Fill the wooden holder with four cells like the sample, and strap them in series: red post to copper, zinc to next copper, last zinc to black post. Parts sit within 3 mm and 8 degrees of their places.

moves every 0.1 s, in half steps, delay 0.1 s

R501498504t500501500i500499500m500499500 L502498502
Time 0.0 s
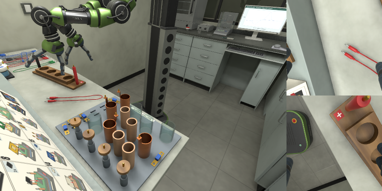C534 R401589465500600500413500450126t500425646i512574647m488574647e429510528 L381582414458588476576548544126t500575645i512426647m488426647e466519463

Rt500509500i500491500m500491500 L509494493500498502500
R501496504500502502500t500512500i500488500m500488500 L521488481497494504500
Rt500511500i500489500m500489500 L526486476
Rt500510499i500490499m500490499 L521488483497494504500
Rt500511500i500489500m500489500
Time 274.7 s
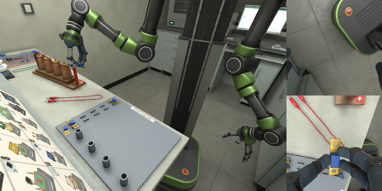C534 R418574420500600502538498593008t500488645i512513647m488513646e498560442 L631668377494599514457485589126t500575645i512426647m488426647e611561414

B478444497
B477439497
B476439497
B477441497
B479447498
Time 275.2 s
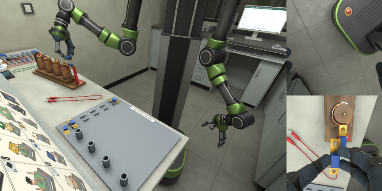C534 R394574443501600501539499592008t500488645i512513647m488513646e478560460 L607667396495599514458486590126t500575645i512426647m488426647e591561431

R506496499500500500500 B483455498
Rt500507498i500491497 B487465498
B491477499
hold
hold
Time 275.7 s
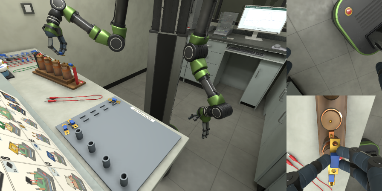C534 R378575457501600501539499592008t500487645i512512647m488512646e461560477 L591667410495599513459486590126t500575645i512426647m488426647e573561446

hold
hold
hold
hold
hold
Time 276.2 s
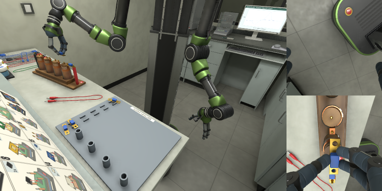C534 R380574456501600501539498592008t500487645i512512647m488512646e461560476 L592667409495599514459485590126t500575645i512426647m488426647e574561446

hold
hold
hold
R500504498502500500500
R496514497504500501500
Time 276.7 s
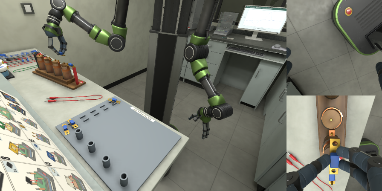C534 R379574456501600501539498592008t500487645i512512647m488512646e460560476 L592667409495599514459485590126t500575645i512426647m488426647e573561446

R492526497
R493532495504498501500
R497532495
R500526498
R502522500
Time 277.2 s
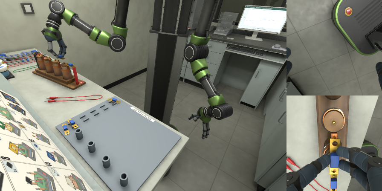C534 R378579455501600504539496592008t500487645i512512647m488512646e461560476 L592667409495599514459485590126t500575645i512426647m488426647e573561446

R502520502
R502520502
R502522502
R502522502
R502522502
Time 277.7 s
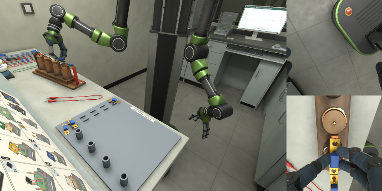C534 R378584455501600504539496592008t500487645i512512647m488512646e463561476 L592667409495599514459485590126t500575645i512426647m488426647e573561446

R500516500
R502508500
R502502500
hold
hold
R502500502t500504499i500496499m500496499
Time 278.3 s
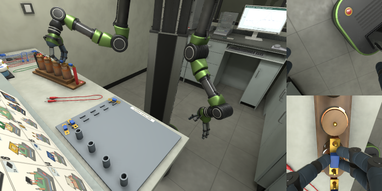C534 R378586455501600504538496592008t500487645i512512647m488512646e464561476 L592667409495599514459485590126t500575645i512426647m488426647e573561446

Rt500501500i500499500m500499500
Rt500498500i500502500m500502500
Rt500497500i500503500m500503500
R502500500t500496500i500504500m500504500
Rt500494500i500507500m500506500
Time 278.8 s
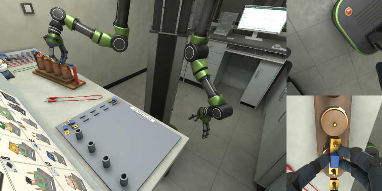C534 R378587455501600504539496592014t500484646i512515647m488515647e464561476 L592667409495599514459485590126t500575645i512426647m488426647e573561446

hold
hold
Rt500498500m500502500
R502488502
R502472502
R502444500499498504500
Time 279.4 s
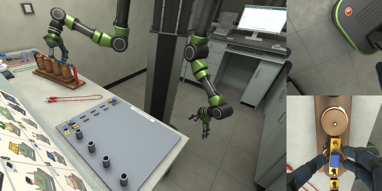C534 R378587455501600504538496592025t500479646i512521647m488520647e464561476 L592667409495599514459485590126t500575645i512426647m488426647e573561446

R503416494498492510500
R503406484497476520500
R505414470494456534500
R509438457495434544500
R513466447497418552500
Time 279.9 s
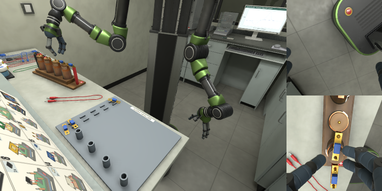C534 R378573453491600502529501596025t500478646i512521647m488520647e462560476 L592667409495599514459485590126t500575645i512426647m488426647e573561446

R514490439501408555500
R514508437507402556500
R514518437513402557500
R516522438519402556500
R520524440525402555500
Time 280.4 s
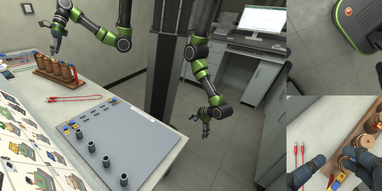C534 R379570441459590488469498595025t500478646i512521647m488520647e471561476 L592667409495599514459485590126t500575645i512426647m488426647e573561446

R522524441530404554500
R526524441536404555500
R528524444540406553500
R529524444544408554500
R533524447548410553500
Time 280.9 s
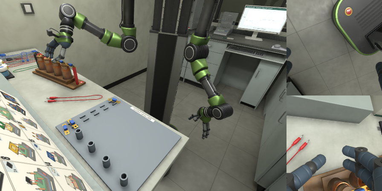C534 R382574429440575472425460553025t500478646i512521647m488520647e477561478 L592667409495599514459485590126t500575645i512426647m488426647e573561446

R535522449550412551500
R538522452555412550500
R540522454557414550500
R542522456559414550500
R545522459561416549500
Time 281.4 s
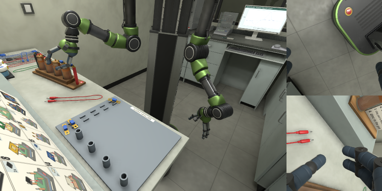C534 R390579417437565458437425480025t500478646i512521647m488520647e482561482 L592667409495599514459485590126t500575645i512426647m488426647e573561446

R549522461561416547500
R551522464562416545500
R552522466564416545500
R556522471564414543500
R557520473564414541500
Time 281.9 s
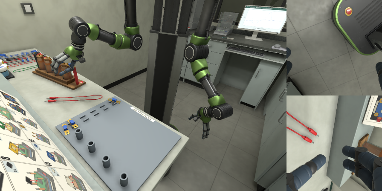C534 R398584410443565450483431429025t500478646i512521647m488520647e483560486 L592667409495599514459485590126t500575645i512426647m488426647e573561446

R559520475563412539500
R562520478561412538500
R564522478559410536500
R566522482559408534500
R569522485558406532500
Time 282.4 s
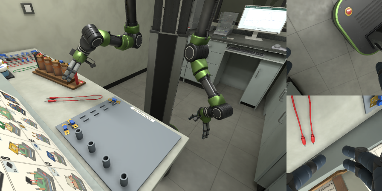C534 R410588404455573449546470416025t500478646i512521647m488520647e483559493 L592667409495599514459485590126t500575645i512426647m488426647e573561446

R571520487556406529500
R573520490554404527500
R575520490553402525500
R576520494551400521500
R578520495550398518500
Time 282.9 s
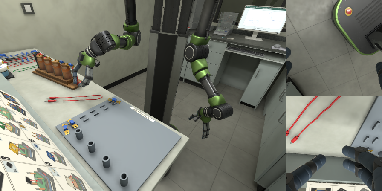C534 R425593401471585456591510460025t500478646i512521647m488520647e481558501 L592667409495599514459485590126t500575645i512426647m488426647e573561446

R579522499548398516500
R583522499544396513500
R585522502543394511500
R586520504541394509500
R588520504540392505500
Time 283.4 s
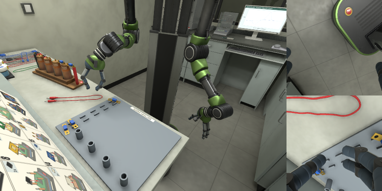C534 R443598401489596474589522540025t500478646i512521647m488520647e479556508 L592667409495599514459485590126t500575645i512426647m488426647e573561446

R590522507538392502500
R588524508536396500500
R582530509533406499500
R565536509525426498500
R546540505517450497500
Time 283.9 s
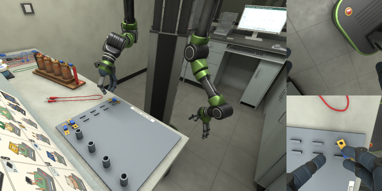C534 R459602402498600493546507589025t500478646i512521647m488520647e478556507 L592667409495599514459485590126t500575645i512426647m488426647e573561446

R524534504
hold
R504510503
R502504502500498500500
hold
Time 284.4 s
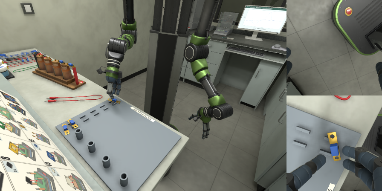C534 R465608403500600500525500597025t500478646i512521647m488520647e477557506 L592667409495599514459485590126t500575645i512426647m488426647e573561446

hold
R500500500503500505500
R500502500507500509500
R500506498512500516500
R502510498515500521500
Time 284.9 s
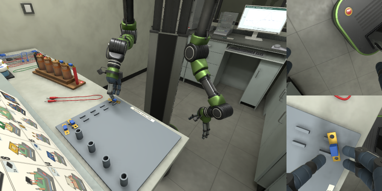C534 R465608403498600501524499597025t500478646i512521647m488520647e476557505 L592667409495599514459485590126t500575645i512426647m488426647e573561446

R502518498515500521500
R502524498514500516500t500505500i500495500m500496500
R500530500510500512500t500506500i500494500m500495500
R500530500i500494500m500495500
R500522502t500506500i500494500m500495500
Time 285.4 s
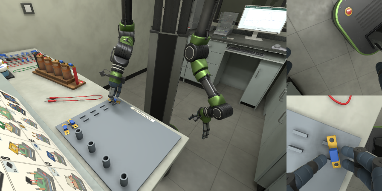C534 R465613403485598511525493597017t500483646i512517647m488517647e473558500 L592667409495599514459485590126t500575645i512426647m488426647e573561446

R500512502500500500500t500506500i500494500m500495500
Rt500506500i500494500m500495500
Rt500502499i500498499m500498499
Rt500506497i500495497m500495498
Rt500509495i500492496m500493496
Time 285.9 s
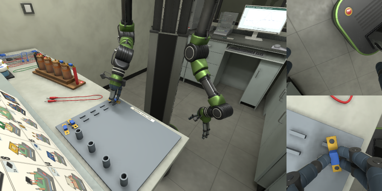C534 R465615403485598512525492597011t500486646i512513647m488514647e473559500 L592667409495599514459485590126t500575645i512426647m488426647e573561446

R500490502t500511495m500492496
R500472502t500510496i500492497m500492497
R493442503498506502500
R483414503493520503500
R465400506485540504500
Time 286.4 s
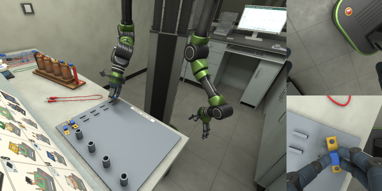C534 R464610403485598511526493596010t500487645i512513647m488514646e473558500 L592667409495599514459485590126t500575645i512426647m488426647e573561446

R444406509477564506500
R427424512468584507500
R417448515460598510500
R412464516456604509500
R412474518452606510500
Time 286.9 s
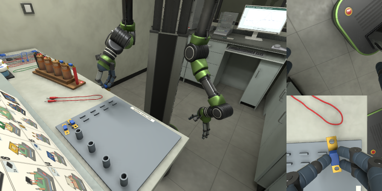C534 R452594405484599501568510572009t500487645i512513647m488514646e475558501 L592667409495599514459485590126t500575645i512426647m488426647e573561446

R414480518450606508500
R414482518448606508500
R416484521444606505500
R418484521443606503500
R419484523441604500500
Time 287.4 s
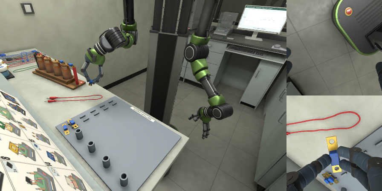C534 R435590408474595481596527502009t500487645i512513647m488514646e477558503 L592667409495599514459485590126t500575645i512426647m488426647e573561446

R421482525439604498500
R423482526438602498500
R425482526436600496500
R424484528434598493500
R426484530433596489500
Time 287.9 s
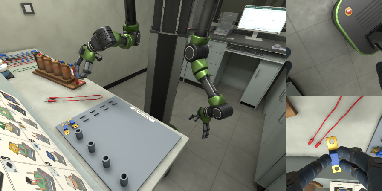C534 R419587412457584467572510431009t500487645i512513647m488514646e481558500 L592667409495599514459485590126t500575645i512426647m488426647e573561446

R428484533429596486500
R428482533428594484500
R429482535426592484500
R431482537426590480500
R433482540427588478500
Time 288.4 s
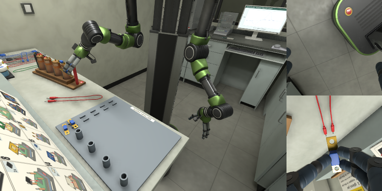C534 R404584418441571462515463408009t500487645i512513647m488514646e485559494 L592667409495599514459485590126t500575645i512426647m488426647e573561446

R433482540425588474500
R435482540426588472500
R436482542424586469500
R438482545427586466500
R438480546427586464500
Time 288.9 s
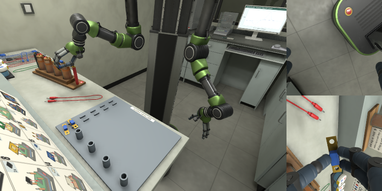C534 R391580426431564466458427447009t500487645i512513647m488514646e486560487 L592667409495599514459485590126t500575645i512426647m488426647e573561446

R442480547430586460500
R443480549430586458500
R445480550434588457500
R449480550437588453500
R451478551441590452500
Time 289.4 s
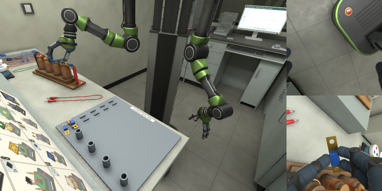C534 R378576436433570477426438526009t500487645i512513647m488514646e478561478 L592667409495599514459485590126t500575645i512426647m488426647e573561446

R453478551446592448500
R457478554450594449500
R459480554454596448500
R461480554458598446500
R463480555464600445500
